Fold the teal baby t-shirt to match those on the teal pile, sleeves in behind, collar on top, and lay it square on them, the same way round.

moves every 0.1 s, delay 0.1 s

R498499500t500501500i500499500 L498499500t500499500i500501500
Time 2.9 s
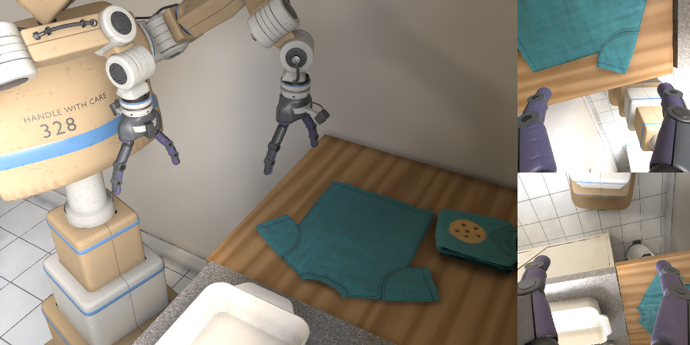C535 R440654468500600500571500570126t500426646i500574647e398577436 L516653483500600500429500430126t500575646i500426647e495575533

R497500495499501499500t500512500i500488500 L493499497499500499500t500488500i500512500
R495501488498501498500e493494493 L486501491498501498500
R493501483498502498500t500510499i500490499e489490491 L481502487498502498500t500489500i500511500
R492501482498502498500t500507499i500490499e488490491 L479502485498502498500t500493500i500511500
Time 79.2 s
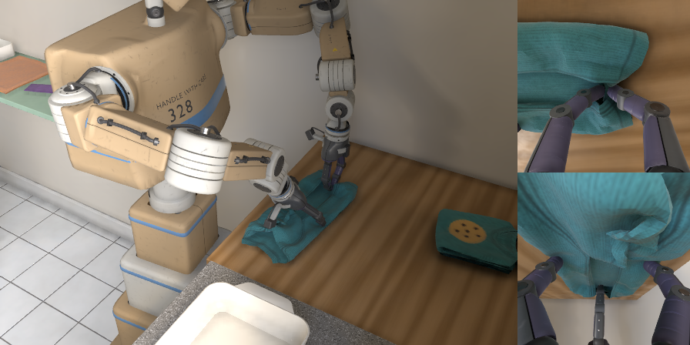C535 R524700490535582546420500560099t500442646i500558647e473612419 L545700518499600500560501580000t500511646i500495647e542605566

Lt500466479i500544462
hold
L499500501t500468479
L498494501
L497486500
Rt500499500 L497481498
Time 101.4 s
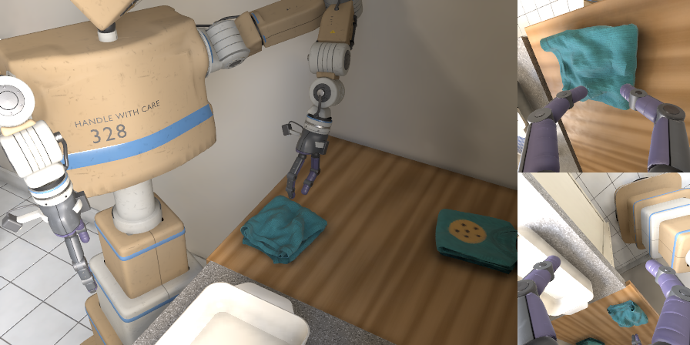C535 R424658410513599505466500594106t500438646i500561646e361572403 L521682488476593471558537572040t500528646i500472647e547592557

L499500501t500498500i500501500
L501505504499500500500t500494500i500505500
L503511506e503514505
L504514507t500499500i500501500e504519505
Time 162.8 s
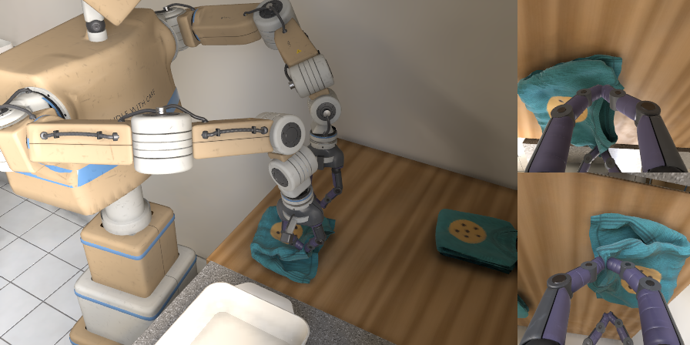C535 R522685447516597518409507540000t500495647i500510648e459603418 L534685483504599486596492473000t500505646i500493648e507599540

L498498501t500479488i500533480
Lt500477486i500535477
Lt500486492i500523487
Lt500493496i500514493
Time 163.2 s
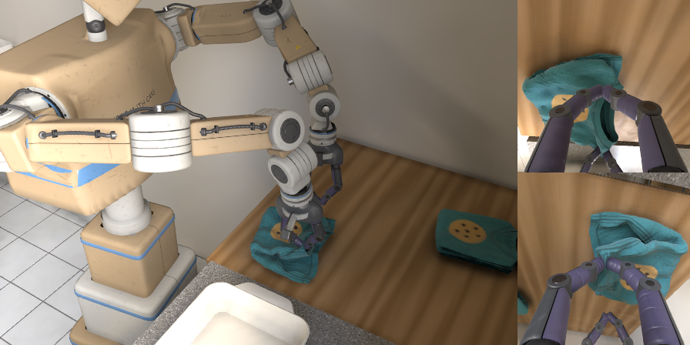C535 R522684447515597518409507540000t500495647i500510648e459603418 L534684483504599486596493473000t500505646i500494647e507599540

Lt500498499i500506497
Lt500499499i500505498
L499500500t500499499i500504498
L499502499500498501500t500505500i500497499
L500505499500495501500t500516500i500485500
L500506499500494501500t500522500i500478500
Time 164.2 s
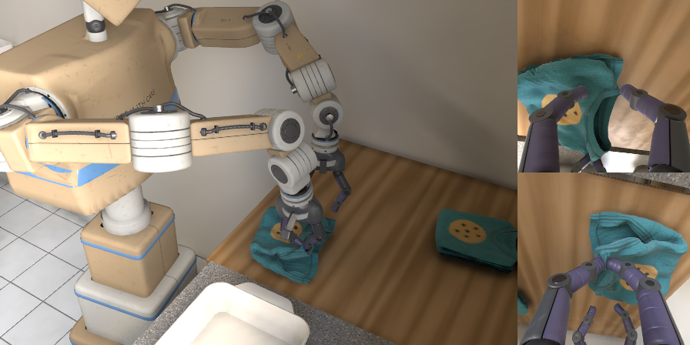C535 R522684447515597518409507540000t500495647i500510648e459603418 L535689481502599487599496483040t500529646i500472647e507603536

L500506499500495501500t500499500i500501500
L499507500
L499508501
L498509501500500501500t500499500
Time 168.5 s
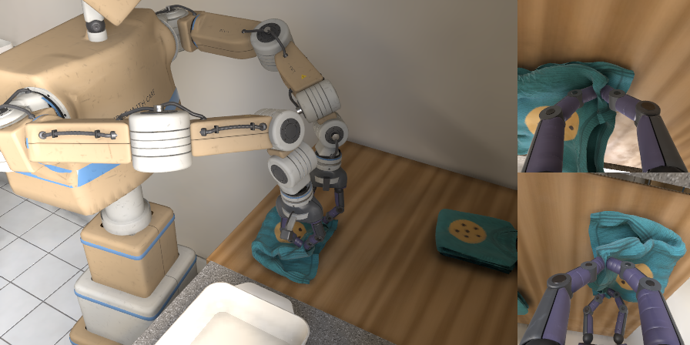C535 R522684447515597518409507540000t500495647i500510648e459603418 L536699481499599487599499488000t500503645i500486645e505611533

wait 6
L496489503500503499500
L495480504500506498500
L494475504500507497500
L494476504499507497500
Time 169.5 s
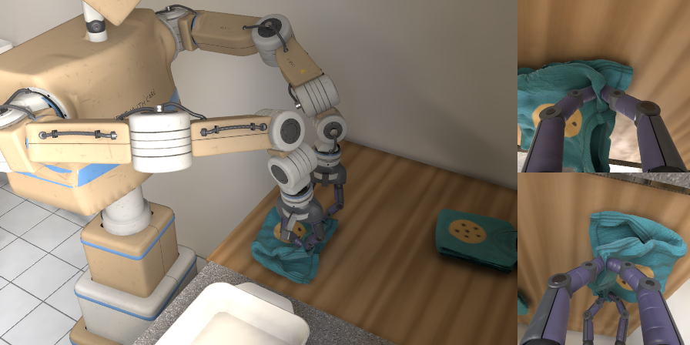C535 R522684447515597518409507540000t500495647i500510648e459603418 L535694481500599487598497482000t500503645i500486645e507605536

L494476503499507497500
L495478503500506497500e499483506
L496486502500504499500e498488502
L497494502500502500500
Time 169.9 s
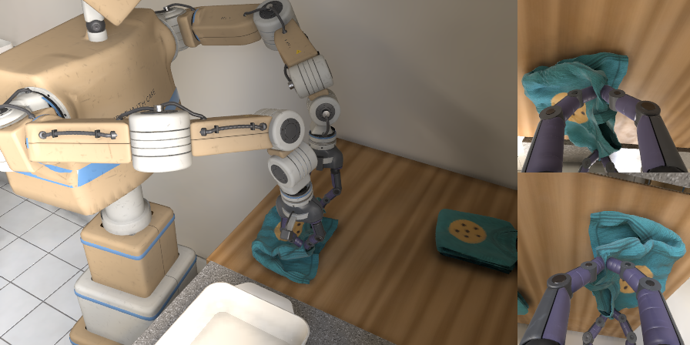C535 R522684447515597518409507540000t500495647i500510648e459603418 L534684482504599486596492473000t500503645i500486645e507598540

hold
hold
hold
R497495501499500499500 L497496501
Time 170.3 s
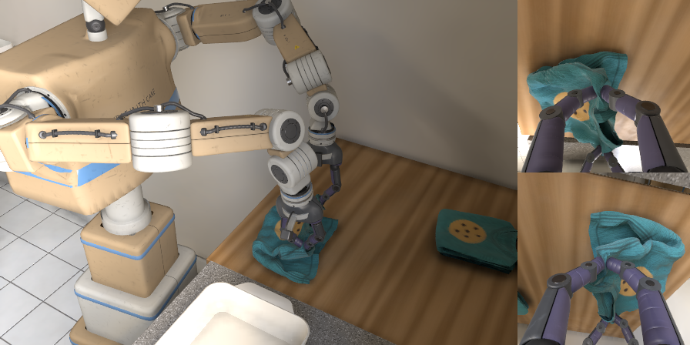C535 R522684447515597518409507540000t500495647i500510648e459603418 L533684483503599486596493472000t500503645i500486645e507598540

R490478503499498497500 L491478503499501497500
R483460504498495495500e487472483 L484459506498503494500
R479450505497494494500e484467484 L480450508498504493500i500544469
R480450505497495494500e483468488 L481450509498503494500
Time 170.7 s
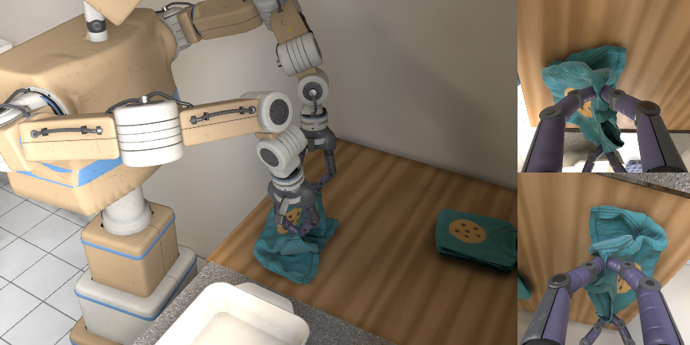C535 R516670448521597516407514535000t500495647i500510648e454593411 L528670484510598483594485469000t500503645i500486645e507588547

R488454504497497492500 L489455506498502492500
R496459502497499491500 L497459502497501490500
R499461500497500490500 L500461500497501490500
R499460500496501489500 L500460500496501490500
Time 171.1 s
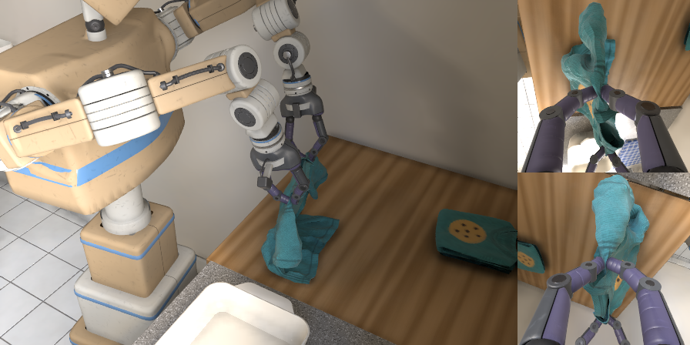C535 R514652449533593512409528532000t500495647i500510648e448582408 L526652485523595479590471468000t500503645i500486645e503577553

R498460501496501489500 L499460501496501489500
R499461502496501489500 L500461501496501488500
R504463499496501488500 L505463499496501488500
R509464496495501488500 L510464495496501488500e487484503
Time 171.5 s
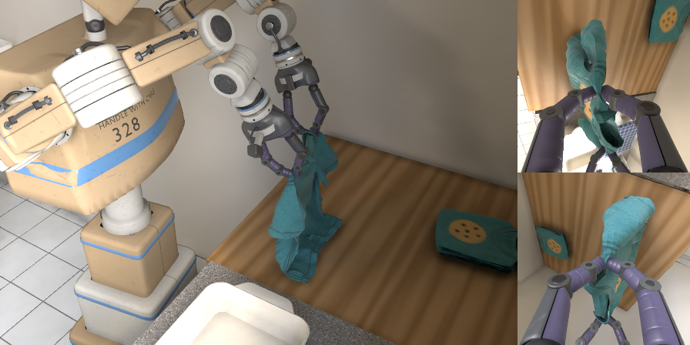C535 R516634448551586505417548530000t500495647i500510648e442574408 L529634485540587472583452470000t500503645i500487645e498569557

R511466494495501488500 L512465494496500488500e483482501
R511466495496500488500 L512465494495500488500e484483502
R511465495496500487500 L512466495495501487500e488487503
R512465495495501487500 L513465495495501487500
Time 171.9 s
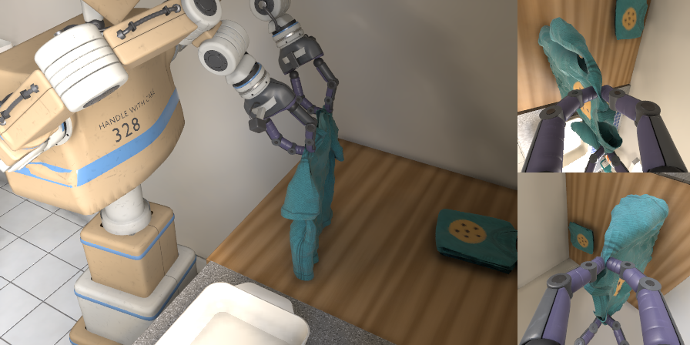C535 R521621446564577500426562528000t500495647i500510648e438568409 L534621482553578467574438472000t500503645i500487645e491561559

R516466493495501487500 L517466492495501487500
R521466490495501486500 L522466490495501486500
R523466488494502485500 L525466489494501485500
R521468489494502486500 L523468489494501486500
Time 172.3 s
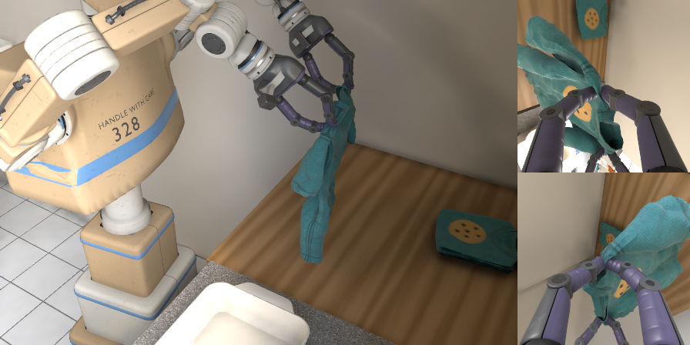C535 R530606442578562493440577523000t500495647i500510648e436565411 L544606478566564460560423476000t500503645i500487645e489559559

R512479494497501491500 L514479494497501491500
R503492499499500496500 L503492498499500496500
hold
L498499501
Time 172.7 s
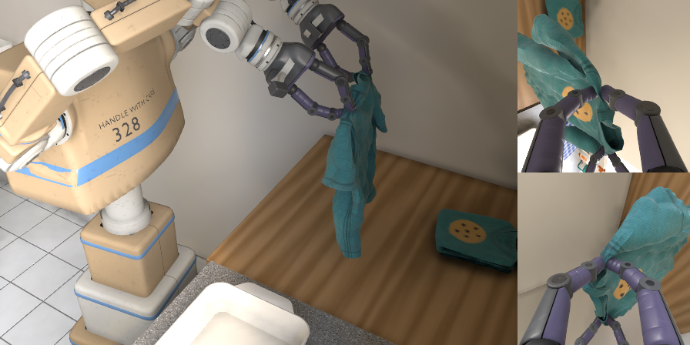C535 R534601440583556491447582521000t500495647i500510648e436565412 L548601476571557458553418478000t500503645i500487645e488559558

hold
hold
R499499501
R500499501 L499499500
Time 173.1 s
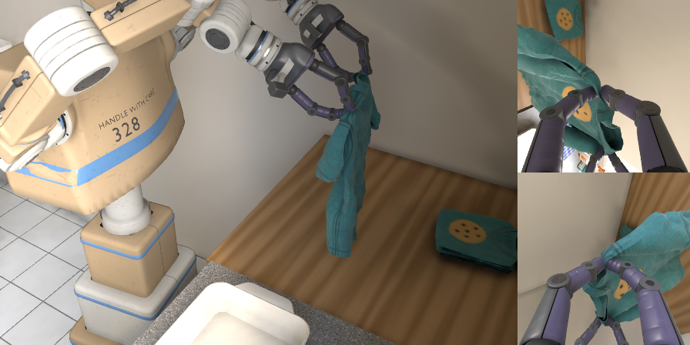C535 R534601440583556491447582521000t500495647i500510648e436565412 L548601476571557458553418479000t500503645i500487645e488559558

hold
L499499501
hold
R498499501
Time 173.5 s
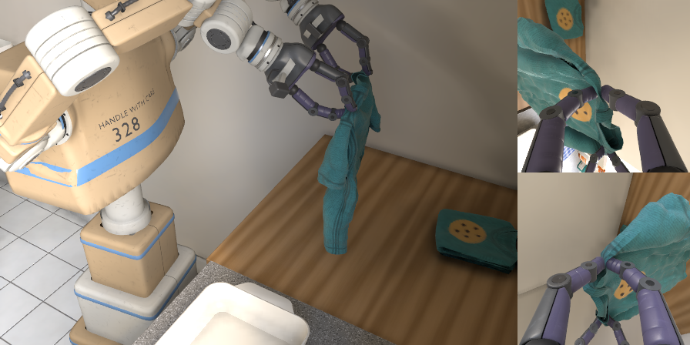C535 R534601440582556491447582521000t500494647i500509648e436565412 L548601476571557458553418479000t500503645i500487645e489559558

hold
hold
hold
hold
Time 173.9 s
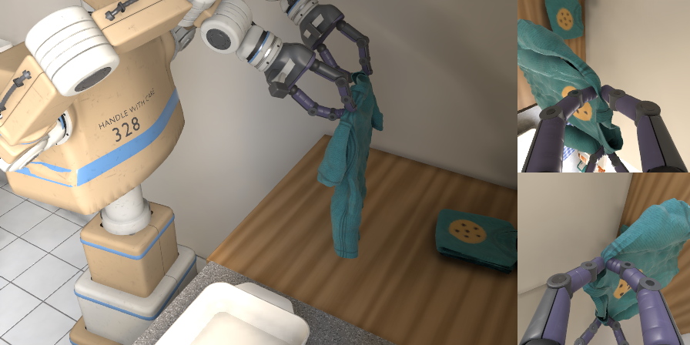C535 R534601440583556491447582521000t500494647i500509647e436565412 L548601476571557458553418479000t500503645i500487645e489559558

hold
hold
hold
hold
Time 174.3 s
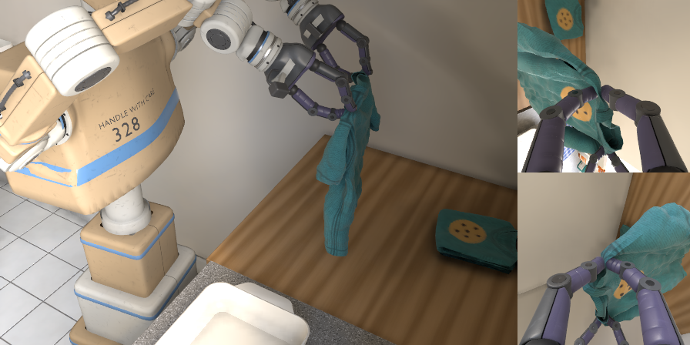C535 R534601440582556491447582521000t500494647i500509647e436565412 L548601476571557458553418479000t500503645i500487645e489559558

hold
hold
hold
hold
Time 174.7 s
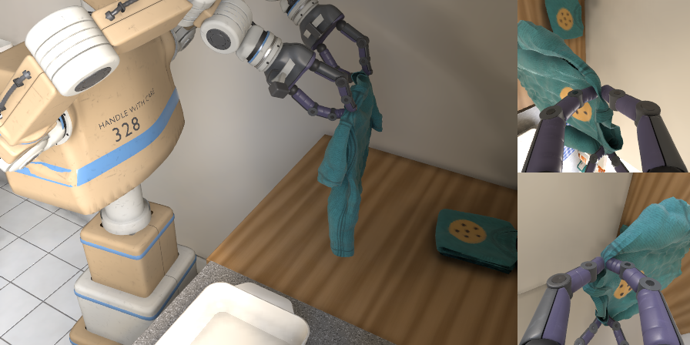C535 R534601440582556491447582521000t500494647i500509647e436565412 L548601476571557458553418479000t500503645i500487645e489559558

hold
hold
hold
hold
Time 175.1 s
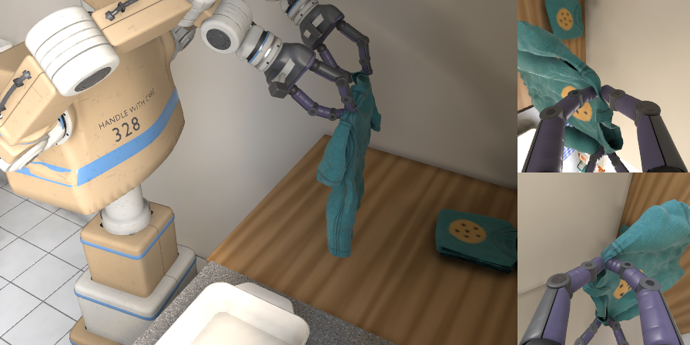C535 R534601440583556491447582521000t500494647i500509647e436565412 L548601476571557458553418479000t500503645i500487645e489559558

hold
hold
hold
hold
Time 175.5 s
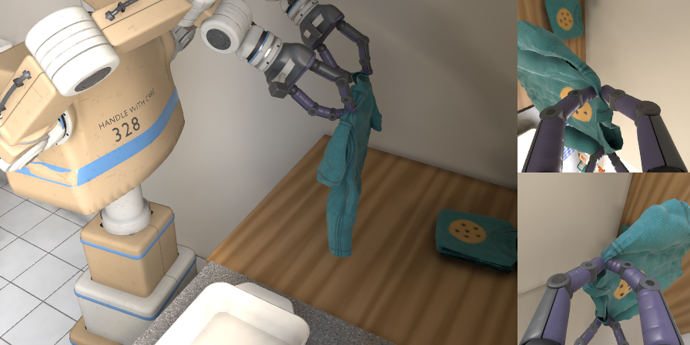C535 R534601440583556491447582521000t500494647i500509647e436565412 L548601476571557458553418479000t500503645i500487645e489559558

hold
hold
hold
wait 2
B505504497
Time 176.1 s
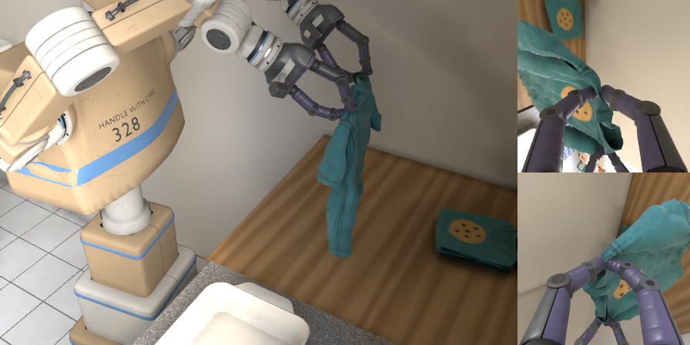C535 R534601440583556491447582521000t500494647i500509647e436565412 L548601476571557458553418479000t500503645i500487645e489559558

B514511492
B522518487
B527522484
B525520485
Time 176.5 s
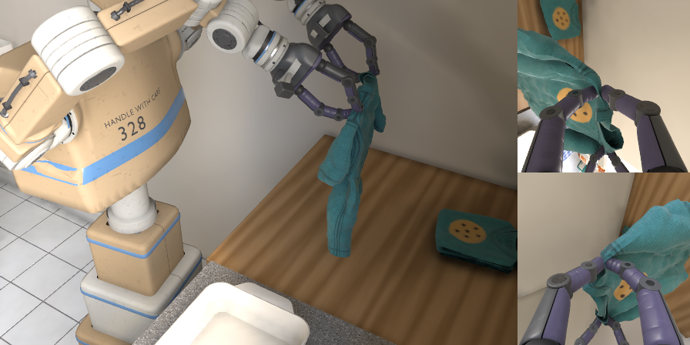C535 R542602439582556488448582523000t500494647i500509647e443565415 L557602474569557456553418477000t500503645i500487645e501560558

B519515489
hold
hold
hold
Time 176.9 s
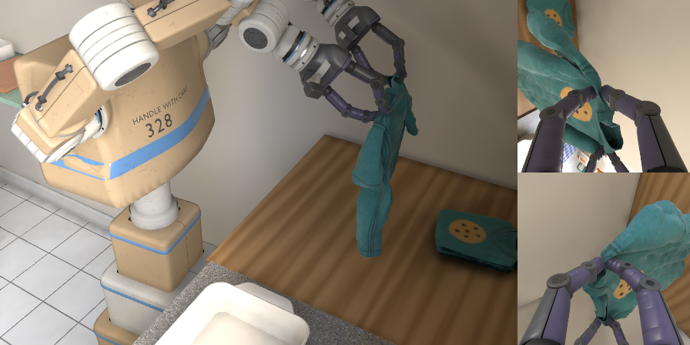C535 R547602439582556486448582524000t500494647i500509647e446565415 L563601474568557454552418476000t500503645i500487645e507559559

hold
hold
L503501501
hold
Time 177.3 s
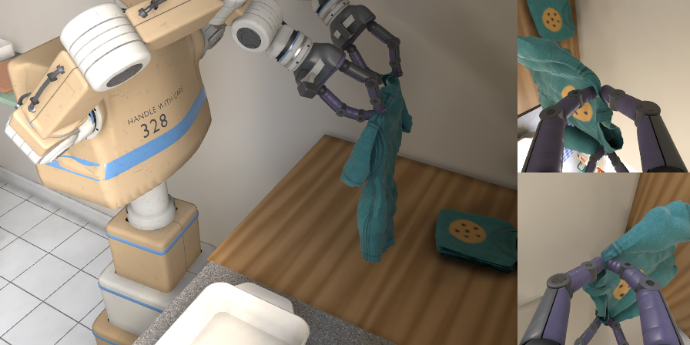C535 R547601438582556486448582524000t500494647i500509647e447565415 L562601473569557455552418476000t500503645i500487645e507560558

hold
hold
hold
hold
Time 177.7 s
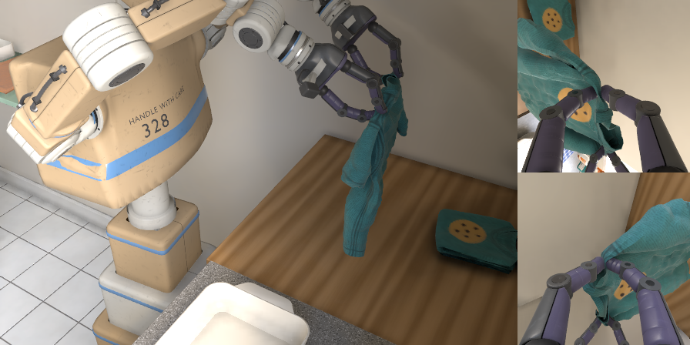C535 R546601438582556486448582524000t500494647i500509647e447565415 L562601473569557455552418476000t500503645i500487645e507559559

R512506502499500498500 L512507501499500498500
R523513503498500496500 L524514502498500496500
R530517503498500495500 L530517503498500495500
R530517503498500494500 L530516503497500494500
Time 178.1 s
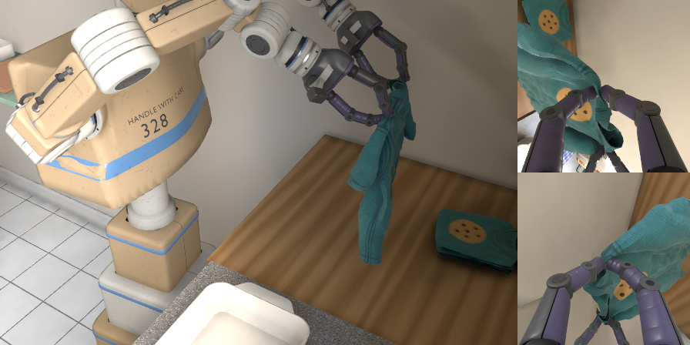C535 R553605439584553485451584523000t500494647i500509647e453569418 L569605474570554454549416477000t500503645i500487645e512564559

R528516503498500494500 L529516502497500494500
R524516504498499495500 L525516502498500495500
R507516506i500452461 L508516505
R489517507500500500500 L490517507500501500500
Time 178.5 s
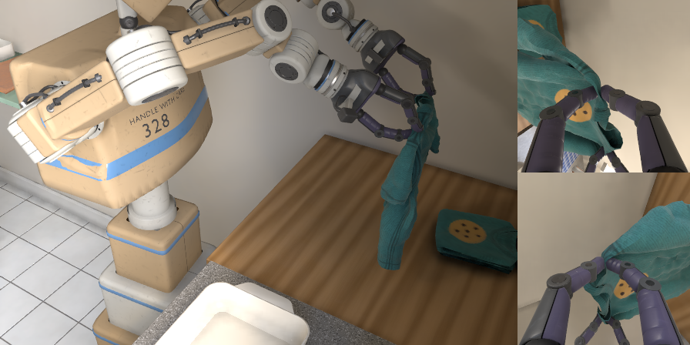C535 R565614440587547484456588520000t500494647i500509647e459575420 L581614475574548453543412480000t500503645i500487645e518570561

R480516507501500501500 L481516508500500502500
R478517508501500502500 L478516509501500503500
R472514512502500504500 L471514512502500504500e497495504
R464510517503500507500 L463510516503500506500e492489507
